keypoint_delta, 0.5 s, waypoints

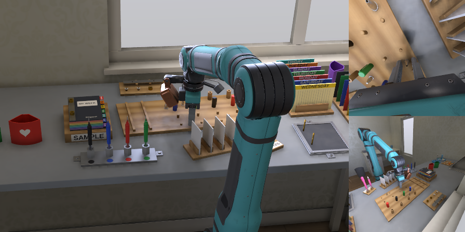R 90 1018 1641, 0 100 0, -4 0 -100, 26. Camera 1047, 2 52 85, 100 -3 0

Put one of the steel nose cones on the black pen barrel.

R500501500499499474501499526
